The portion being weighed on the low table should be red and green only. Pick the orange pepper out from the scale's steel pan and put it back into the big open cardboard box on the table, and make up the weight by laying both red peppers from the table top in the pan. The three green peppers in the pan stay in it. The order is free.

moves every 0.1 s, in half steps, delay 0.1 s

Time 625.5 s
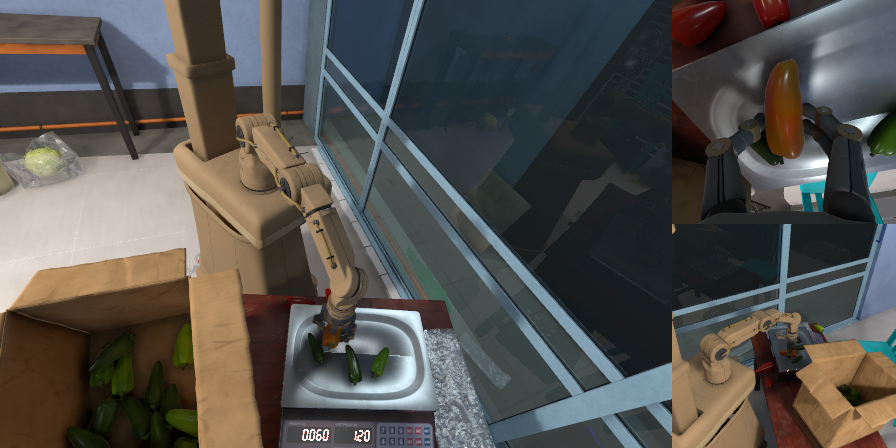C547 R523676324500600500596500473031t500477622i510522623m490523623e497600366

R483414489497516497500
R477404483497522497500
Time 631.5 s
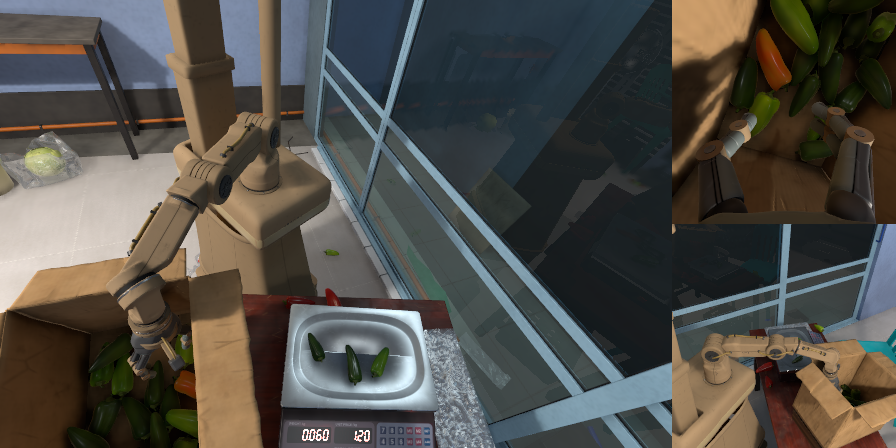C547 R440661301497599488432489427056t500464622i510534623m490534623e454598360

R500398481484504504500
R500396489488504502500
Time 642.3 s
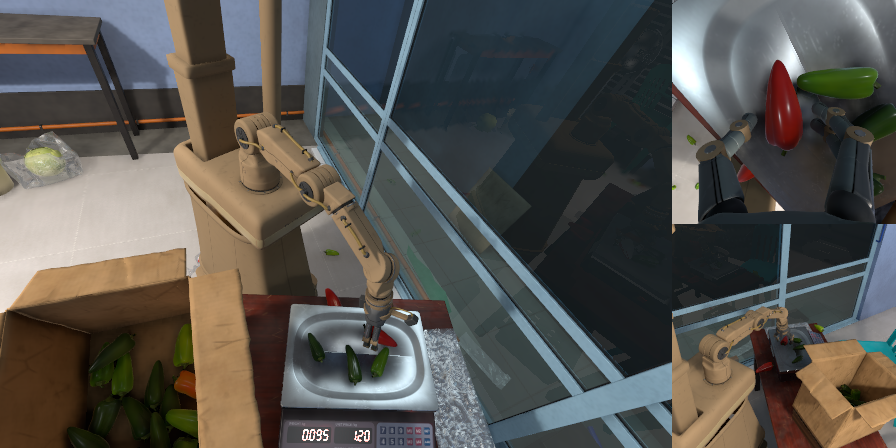C547 R551678326518597482455491411056t500464622i510535623m490535623e506606373

R489464510499490503500
R482448521498478505500
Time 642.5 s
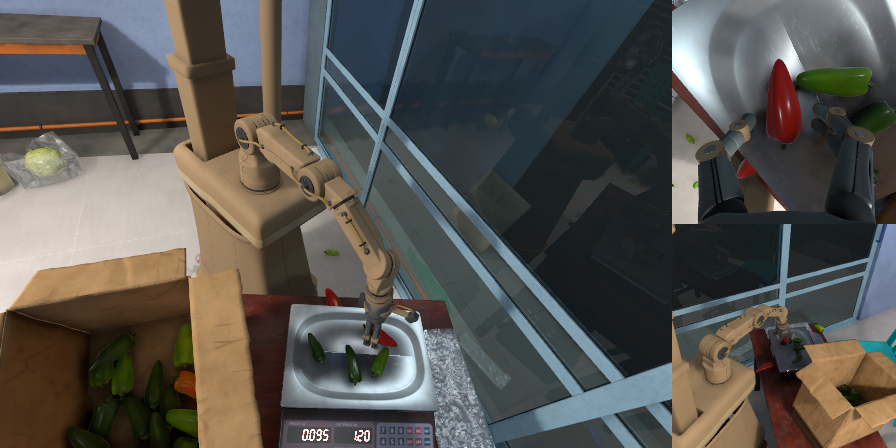C547 R550675326518597481457490410057t500464622i510535623m490535623e506602373

R476444528496468508500t500496500i500504500m500504500
R475458530495460510500
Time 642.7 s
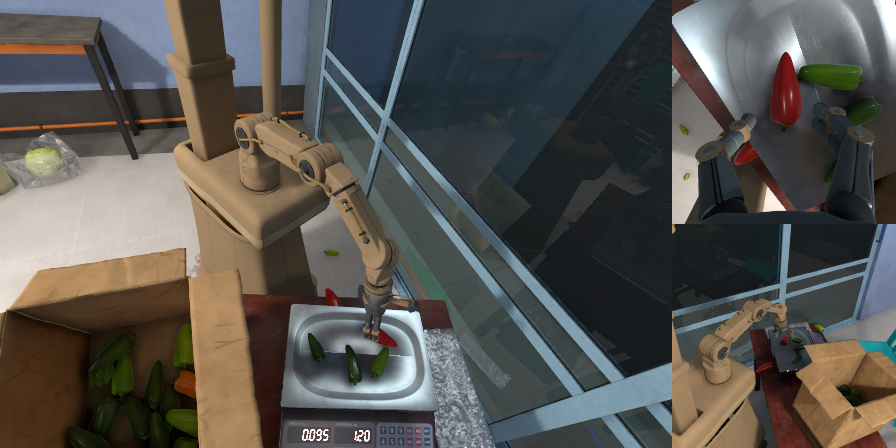C547 R548669329517597481466488407057t500464622i510536623m490535623e506593374

R478476529495454510500m500504500
R480490526495452510500
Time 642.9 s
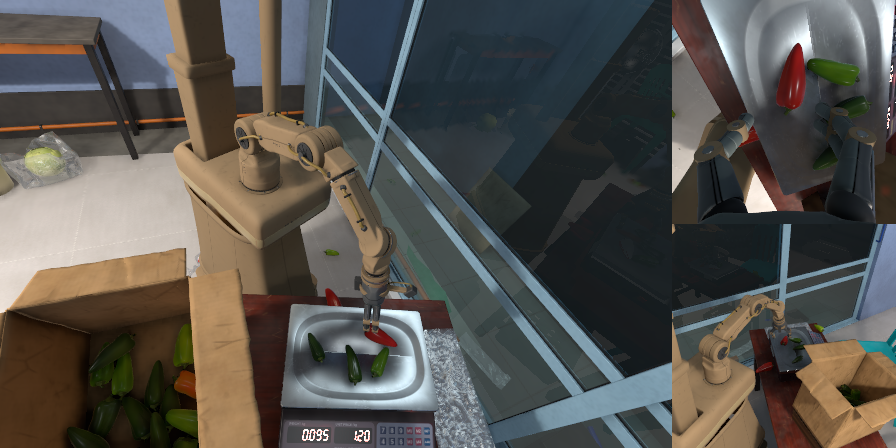C547 R545665333517597482482485403063t500461622i510538623m490538623e504585376

R481498524495452510500
R483504523495452510500
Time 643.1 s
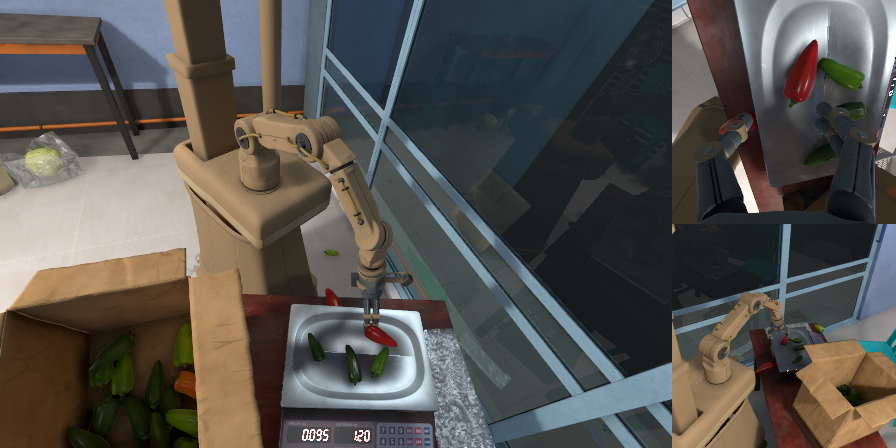C547 R543664335516597483501482402065t500460622i510539623m490539623e503581377

R482508521495452510500
R481510519495452510500
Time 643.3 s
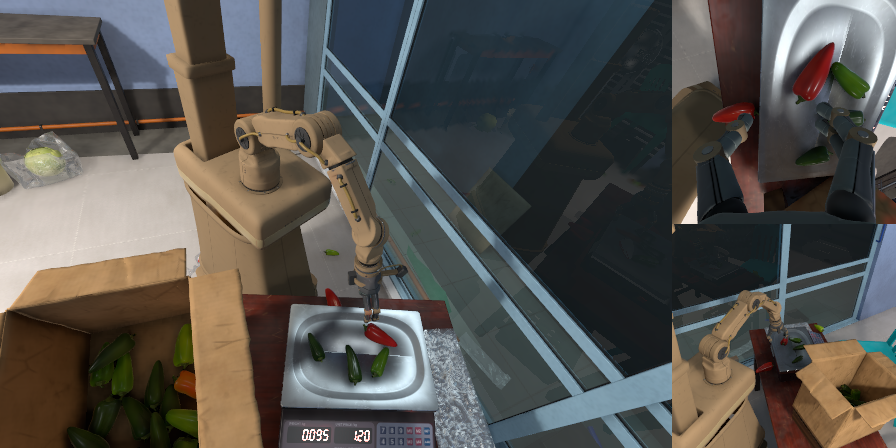C547 R541665338516597484520481404065t500460622i510539623m490539623e502579378

R483512519495452510500
R483514519497452510500
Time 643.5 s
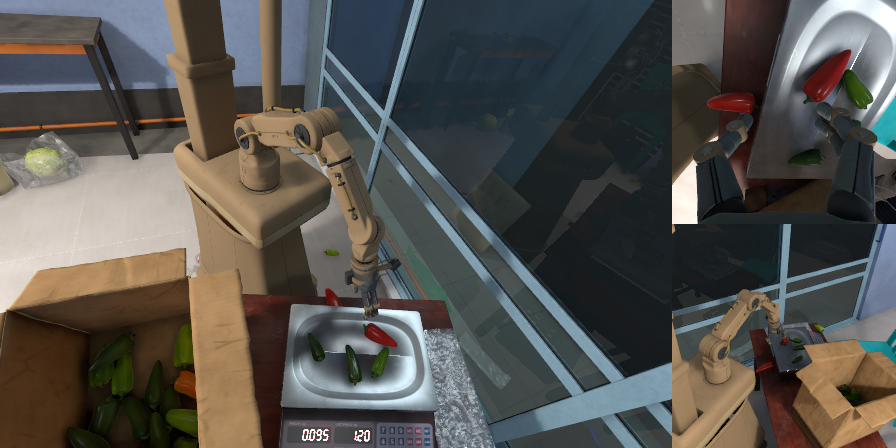C547 R539666340515598484539480410065t500460622i510539623m490540623e502577379

R483516517497452510500
R482516515497452510500
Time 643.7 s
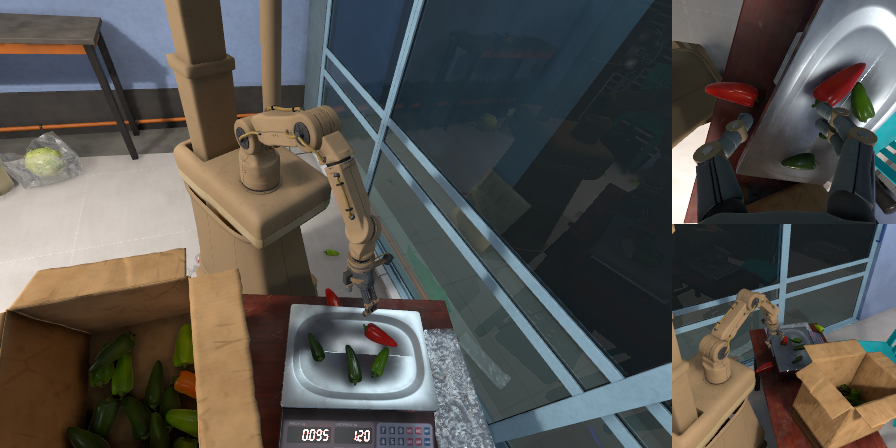C547 R538668343514598486555480419065t500460622i510539623m490540623e502577379

R484516514497452510500
R484518514497454510500
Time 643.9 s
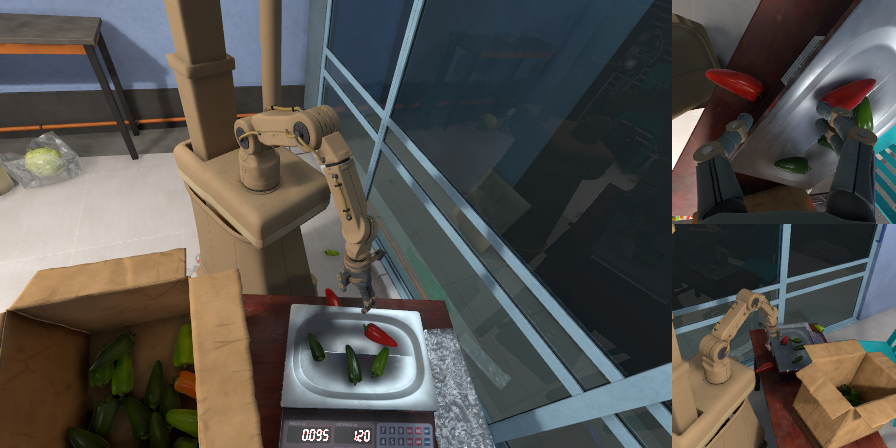C547 R536670344513598487570482431065t500460622i510539623m490540623e502577379

R482520515497452510500
R482520515497452510500
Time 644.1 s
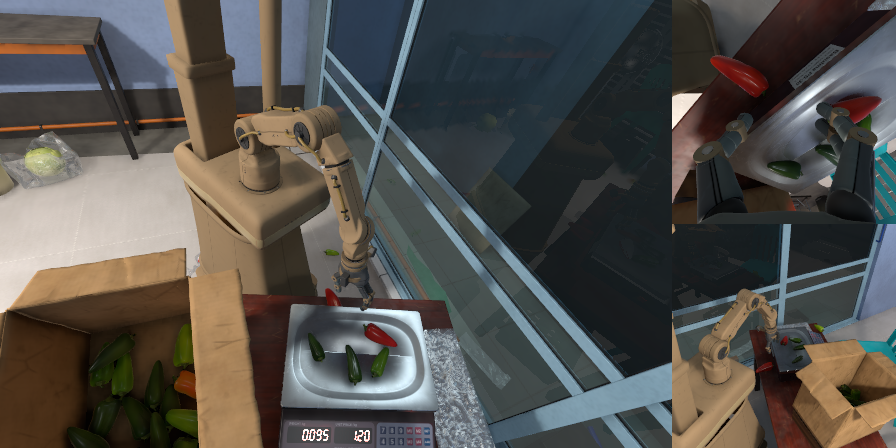C547 R534672346512599488582483445065t500460622i510539623m490540623e502577379

R484520514496452508500
R483522512498452507500
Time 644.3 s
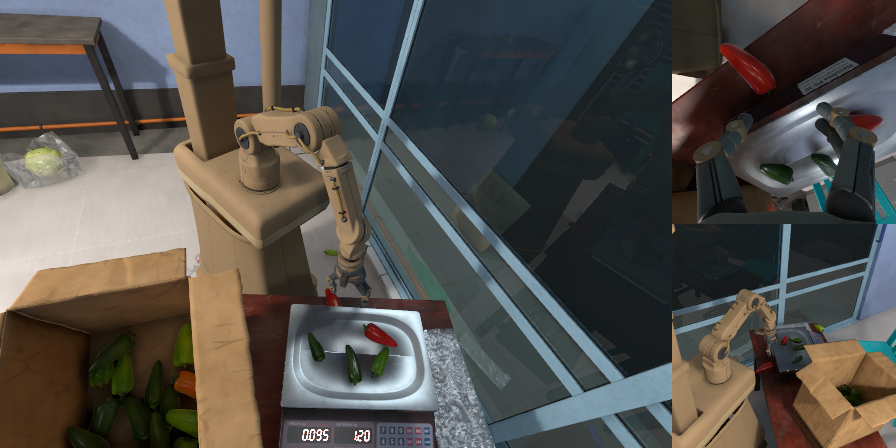C547 R532674348511599489591486462065t500460622i510539623m490540623e502577379

R483522512499452509500
R483522512499452509500
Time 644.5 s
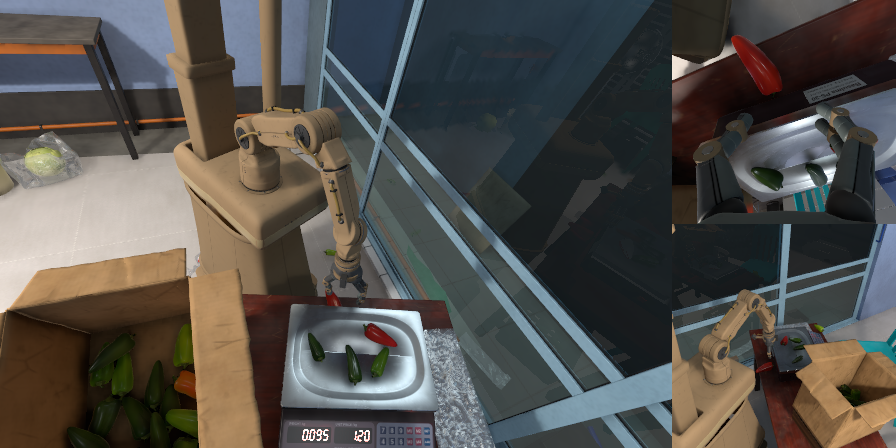C547 R530676350510599490597488480065t500460622i510539623m490540623e502578379

R483522512498452507500
R483522512500456506500
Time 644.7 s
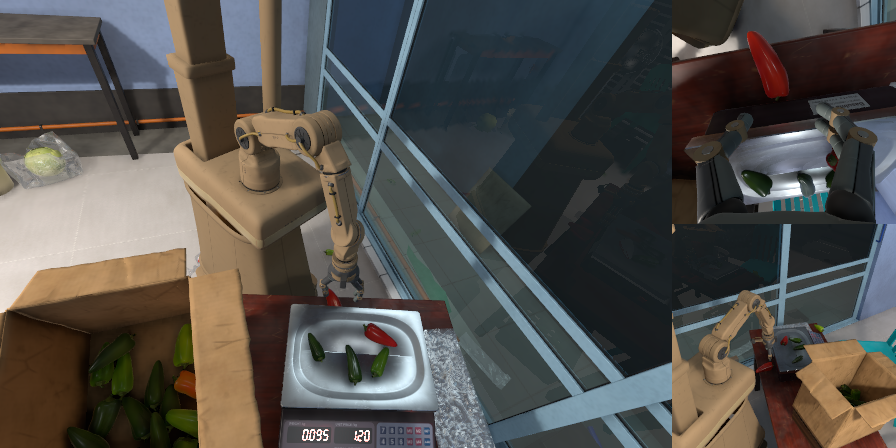C547 R528679351509599491600491498065t500460622i510539623m490540623e502579378

R487518511499460504500
R490514508499470504500
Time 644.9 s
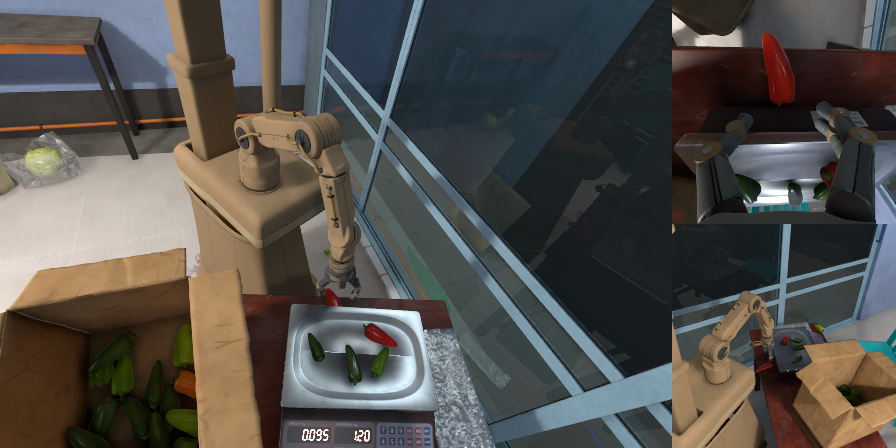C547 R527681353508599492599493515065t500460622i510539623m490540623e503580378

R492508503499482503500
hold
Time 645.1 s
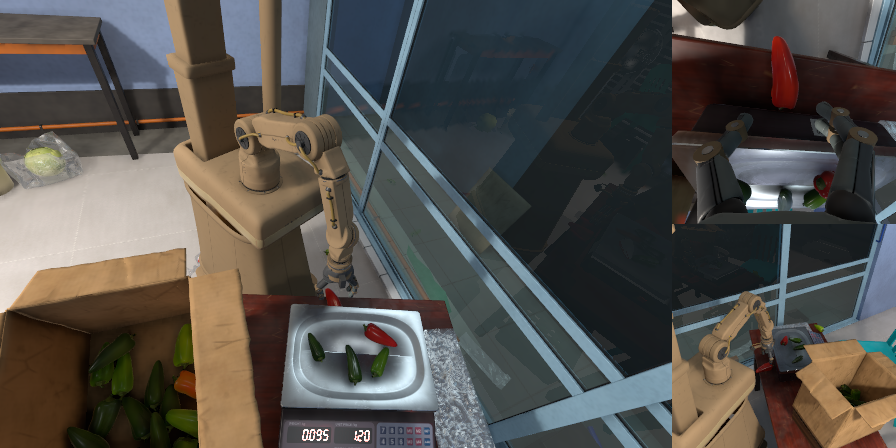C547 R526683353507599492597495525065t500460622i510539623m490540623e503580378

hold
R502514499503502503500t500501500i500499500m500499500
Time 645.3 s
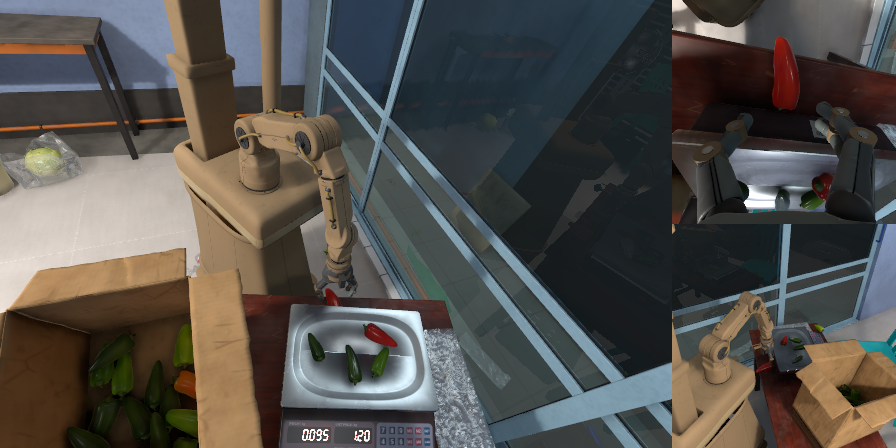C547 R526683354507599492596495527065t500460622i510539623m490540623e503580378

R506528498506504506500t500503500i500498500m500498500
R507540495509506507500t500507500i500495500m500495500
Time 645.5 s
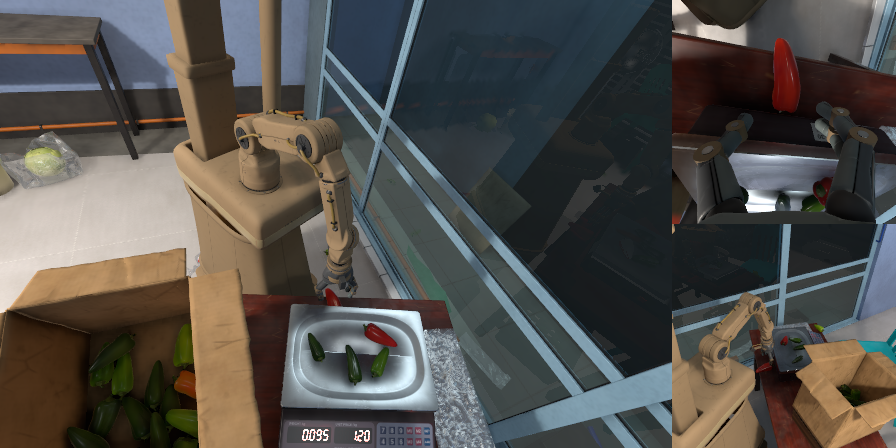C547 R526685354506600494597496526064t500460622i510539623m490539623e503582377

R507550495509506507500t500501500i500499500m500499500
R505552496508504506500t500498500
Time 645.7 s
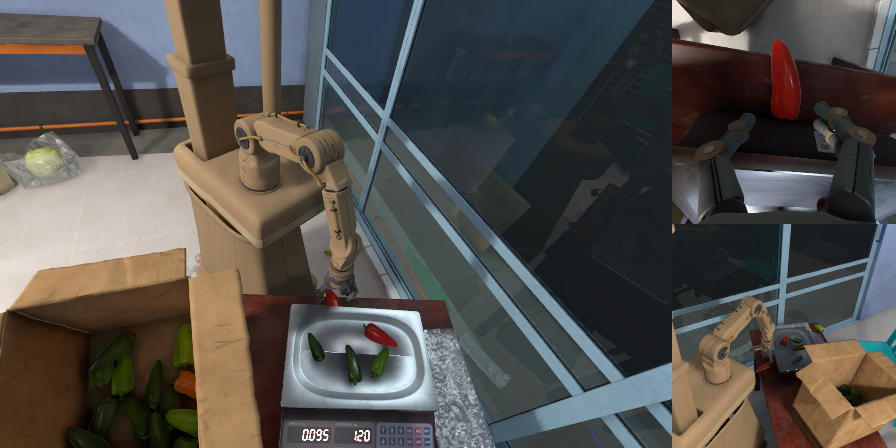C547 R527690353502600497597498523058t500464622i510536623m490537623e505587376

R502546499505502502500t500497500
R500536500
